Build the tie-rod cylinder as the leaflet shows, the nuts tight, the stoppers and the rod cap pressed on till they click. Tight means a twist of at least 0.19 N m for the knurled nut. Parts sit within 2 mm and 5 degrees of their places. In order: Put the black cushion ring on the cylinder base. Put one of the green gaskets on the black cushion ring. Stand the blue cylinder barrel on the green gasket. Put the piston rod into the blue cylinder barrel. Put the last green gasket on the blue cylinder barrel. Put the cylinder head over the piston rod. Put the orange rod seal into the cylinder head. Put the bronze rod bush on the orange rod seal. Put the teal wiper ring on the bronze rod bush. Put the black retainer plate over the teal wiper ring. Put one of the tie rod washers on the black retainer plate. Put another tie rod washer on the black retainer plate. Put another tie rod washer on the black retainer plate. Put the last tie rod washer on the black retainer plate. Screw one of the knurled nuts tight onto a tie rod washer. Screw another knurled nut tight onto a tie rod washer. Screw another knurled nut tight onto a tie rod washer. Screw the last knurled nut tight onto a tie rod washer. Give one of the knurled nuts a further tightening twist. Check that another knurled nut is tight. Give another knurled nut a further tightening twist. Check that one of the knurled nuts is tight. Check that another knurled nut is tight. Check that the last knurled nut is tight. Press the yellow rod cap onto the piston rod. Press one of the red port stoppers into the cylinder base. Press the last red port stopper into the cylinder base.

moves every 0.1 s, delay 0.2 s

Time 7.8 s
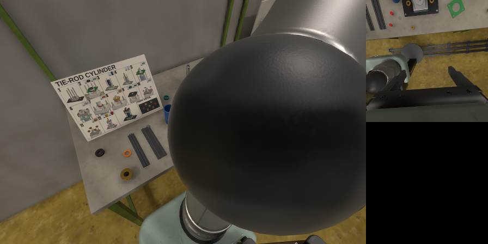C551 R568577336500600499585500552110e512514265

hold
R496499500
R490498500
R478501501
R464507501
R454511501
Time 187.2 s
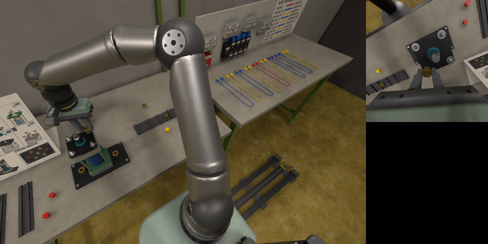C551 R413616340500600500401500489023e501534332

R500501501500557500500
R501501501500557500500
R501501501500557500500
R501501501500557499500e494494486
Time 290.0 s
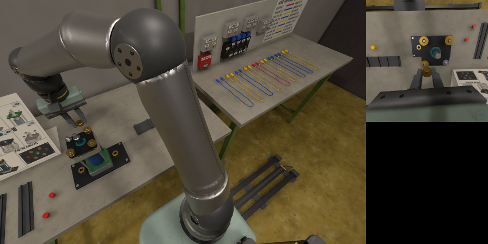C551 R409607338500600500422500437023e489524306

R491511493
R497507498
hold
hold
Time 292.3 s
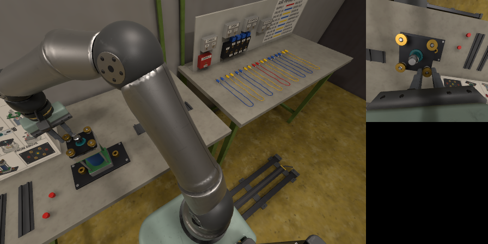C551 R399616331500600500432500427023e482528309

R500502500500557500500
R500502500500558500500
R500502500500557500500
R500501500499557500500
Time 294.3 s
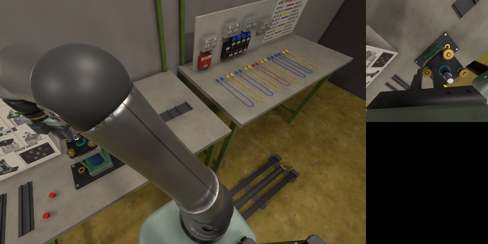C551 R399616330500600500598500480023e474527289

R500500500500557500500e494502487
R500500500500557500500
R500500500500557500500
R500500500500553500500
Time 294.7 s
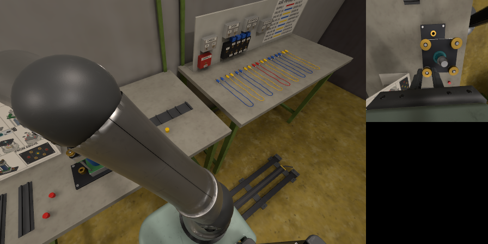C551 R399616330500600500548500412023e471527285

R500500500500533500500
R500500500500512500500
hold
hold
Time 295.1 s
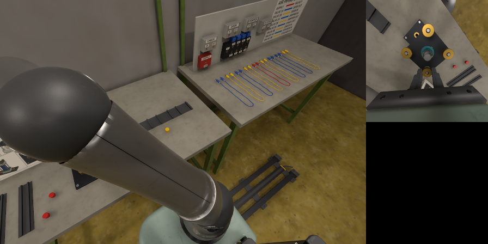C551 R399616330500600500488500401023e469528281

R500500500500500500515
R500500500500500500509
R500500500500496500500
R500500500500477500500
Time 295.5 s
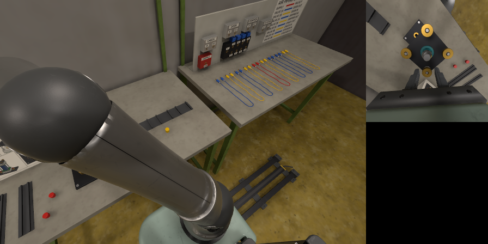C551 R399616330500600500487500401038e469528281

R500500501500456500500
R500500501500446500500
R500500500500445500500
R500500499500445500500
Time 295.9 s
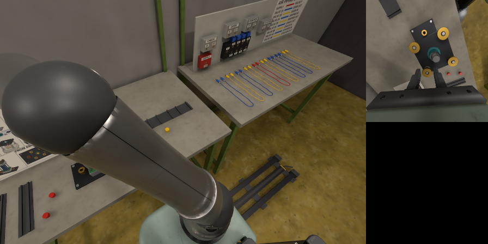C551 R399616331500600500532500405032e470528283

R500500500500445500500
R500500500500445500500
R500500500500445500500
R501500500500445500500
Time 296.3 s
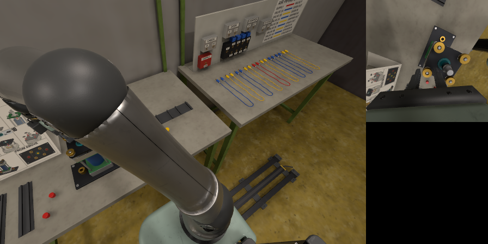C551 R399616330500600500592500460032e473527287

R500500500500445500500
R500500500500445500500
R500500500501445500500
R500500500501445500500
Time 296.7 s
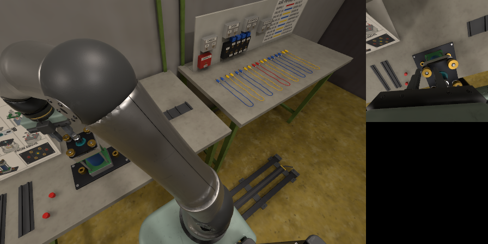C551 R399616330500600500591500542032e475526291

R500500499500445500500
R500501500500446500500e502501506
R500501500500445500500
R500500500500445500500
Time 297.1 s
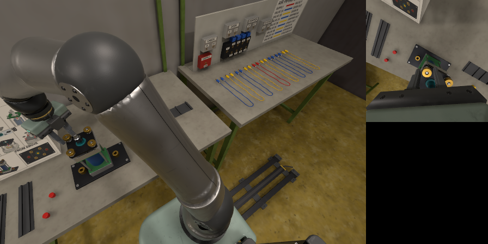C551 R399616330500600500530500595032e477526295

R500500501501445500500
R500500500501445500500
R500500499500445500500
R500500500500445500500
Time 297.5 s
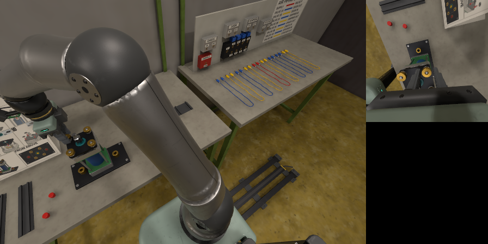C551 R399616331500600500449500586032e478526298

R500500500500449500468
R500500500500469500500
R500500500501490500500
hold
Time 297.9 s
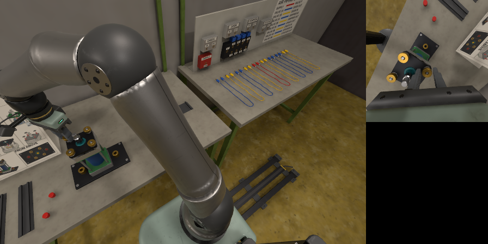C551 R399616330500600499403500526024e480527303

R500500500500504500500
R500500500500523500500
R500500500500543500500
R500500500499552500500
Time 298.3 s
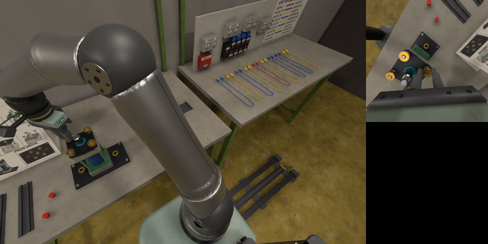C551 R399616330500600500404500529023e480527303

R500500500499554500500
R500500500500554500500
R500500500500554500500
R500500500499554500500
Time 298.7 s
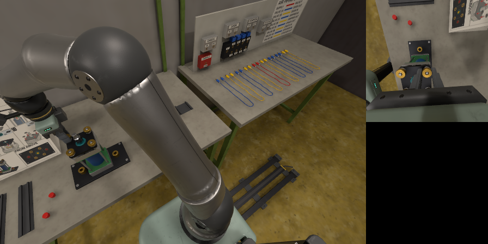C551 R399616330500600500453500588023e479526300

R500500500499554500500
R500500500500554500500
R500500500499554500500e495500489
R500500500499554500500
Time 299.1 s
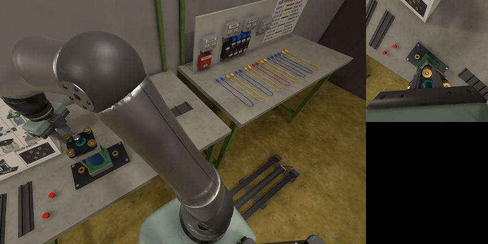C551 R399616330500600500533500594023e477526296

R500500500500554500500
R500500500500553500500
R500500500500554500500
R500500500500554500500
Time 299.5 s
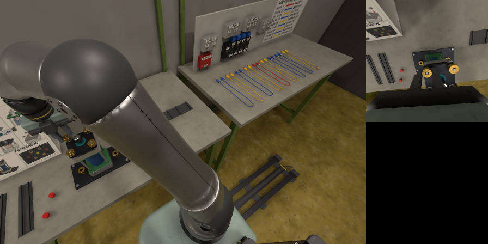C551 R399616330500600500592500540023e475526292

R500500500500554501500
R500500500500554501500
R500500500500554500500
R500500500500554500500
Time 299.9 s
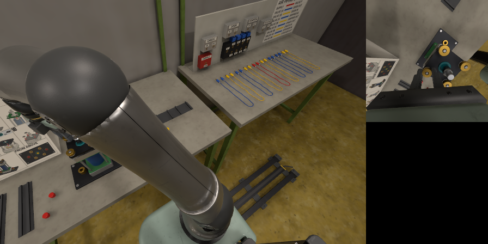C551 R399616330500600500592500460023e473527288

R500500500500554500500
R500500500500553501500
R500500500500554501500
R500500500499554500500e492504487
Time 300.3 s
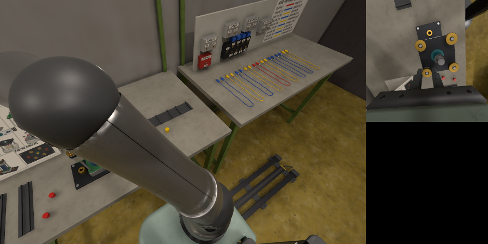C551 R399616330500600500533500406023e471527284

R500500501499550500500
R500500501500531500500
R500500501500511500500
hold
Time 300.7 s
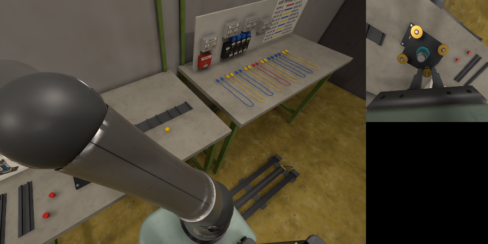C551 R399616330500600500460500408023e468529279

hold
R500500501500499500515
R500500501500499500509
hold
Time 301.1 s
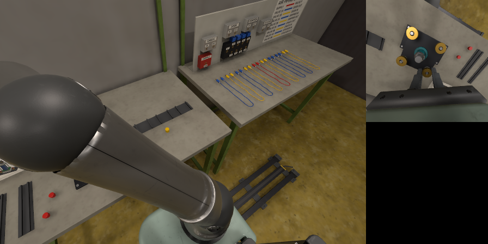C551 R399617330500600500456500410023e468529279

R500500499500500500500
hold
hold
hold
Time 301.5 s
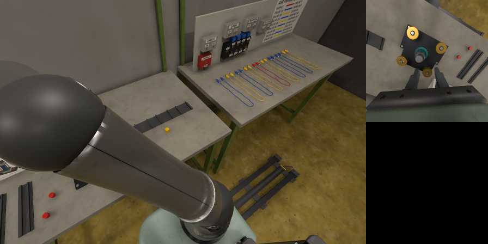C551 R399616330500600500456500410038e468529279

hold
R500500500500487500500
R500500500500463500500
R500500500500447500500
R500500501501442500500
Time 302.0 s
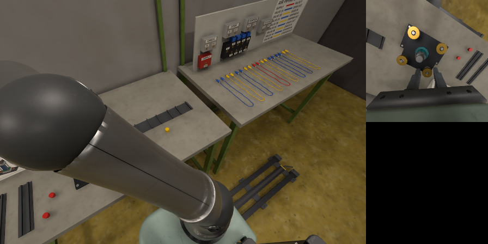C551 R399616330500600500464500407032e468529279

R500500500501441500500
R500500500500441500500
R500500500500441500500
R500500500500442500500
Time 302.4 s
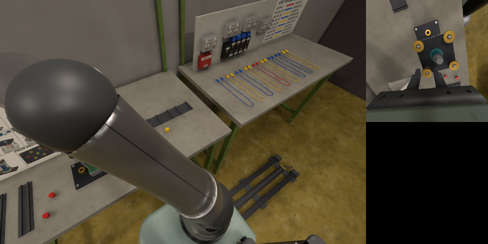C551 R399617330500600501546501411032e471527284

R500500500500442500500
R500500500500441500500
R500500500500441500500
R500500500500442500500
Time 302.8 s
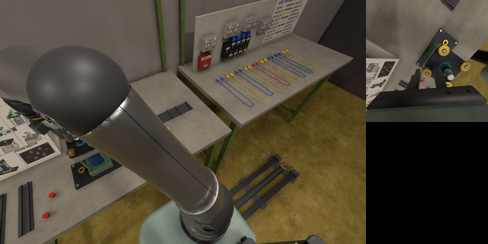C551 R399617331500600500598500480032e474527289

R500500500501442500500
R500500500501441500500
R500500500500441500500
R500500500500442499500
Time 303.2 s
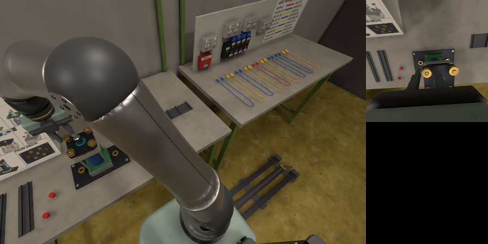C551 R399617330499600500577500564032e476526293

R500500500501442500500
R500500500500441500500
R500500500500441500500
R500501500500442500500e502500506
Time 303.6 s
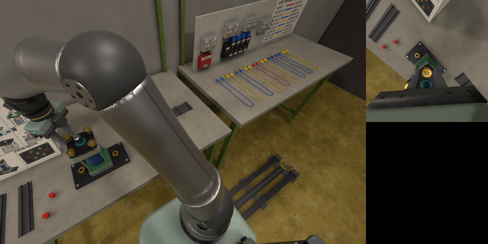C551 R399616331500600500499500600032e478526297

R500500499501442500500
R500500499501441500500
R500500501500455500468
R500500501500478500500
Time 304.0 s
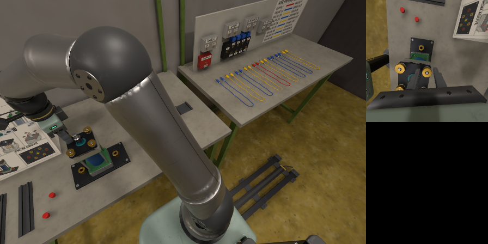C551 R399617330500600500421500562032e479527301

hold
hold
R500500500500513500500
R500500500500535500500
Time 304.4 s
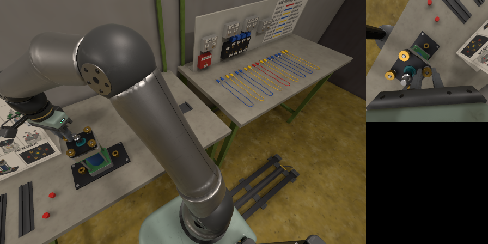C551 R399617331500600500403500524023e480527303

R500500500500549500500
R500500500500553500500
R500500500499554500500
R500500500499555500500
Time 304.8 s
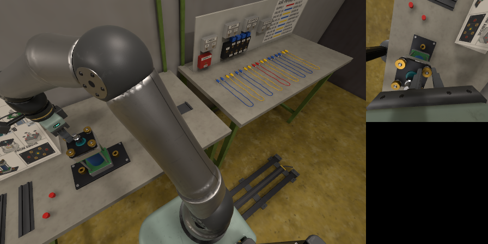C551 R399617331500600500423500564023e479527301

R500500500500554500500
R500500500500554500500
R500500500500554500500
R500500500500554500500
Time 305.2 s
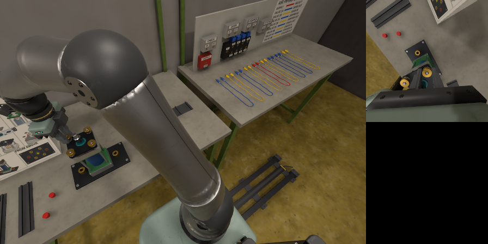C551 R399617330500600500494500600023e477526297

R500500501499554500500
R500500501499554500500
R500500501500554501500
R500500501500554501500
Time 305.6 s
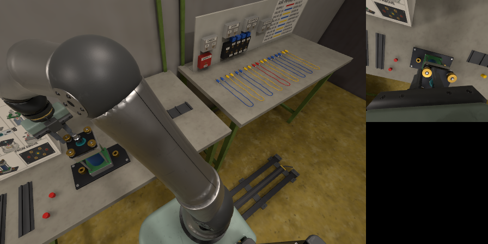C551 R399617330500600500569500572023e476526294

R500500501500554500500
R500500501500554500500e494502488
R500500501500554500500
R500500501500554500500
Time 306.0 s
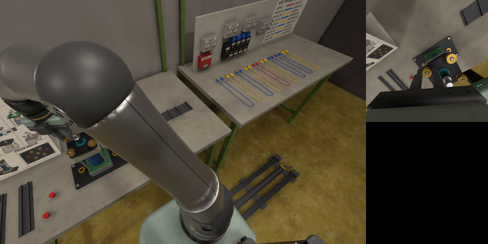C551 R399617330500600500600500499023e474527290

R500500501500554500500
R500500501500554500500
R501500501500554500500
R501500501500554500500
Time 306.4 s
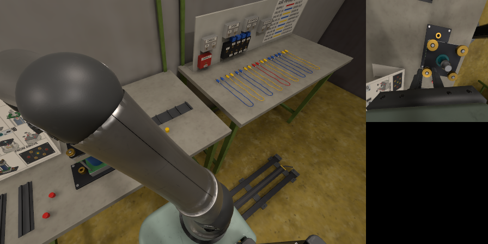C551 R399617330500600500567500426023e472527285

R501500501500554500500
R501500501499554500500
R501500500499541500500
R501500500500520500500
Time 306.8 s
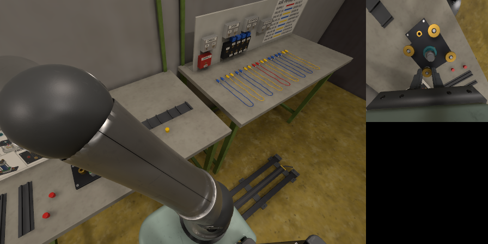C551 R399617330500600500491500400023e469528281

hold
hold
R501500500500500500515
R501500500500500500509
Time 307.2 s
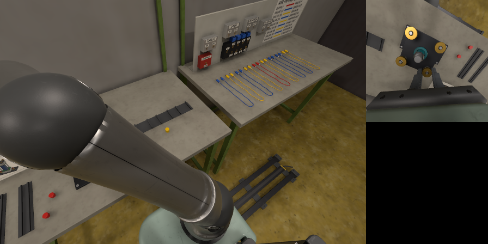C551 R399617330500600500454500411023e468529279

hold
R499500500500499500500
R499500500500495500500
R500500500500477500500
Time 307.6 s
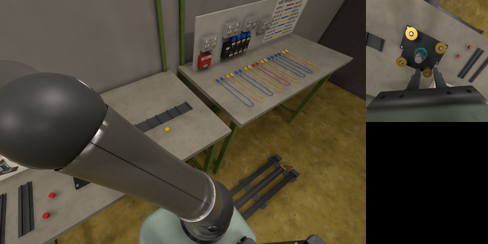C551 R399617330500600500454500411032e468529279

R501500500500457500500
R500500500500447500500
R500500500501446500500
R500500500501446500500
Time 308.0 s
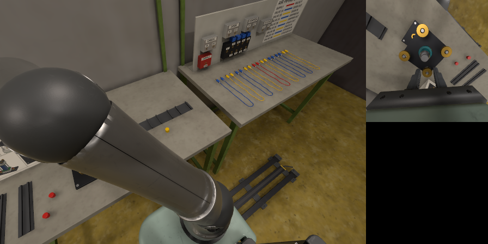C551 R399617330500600500487500401032e469528281

R500500500500446500500
R500500500500446500500
R500500500500446500500
R500500500500446500500
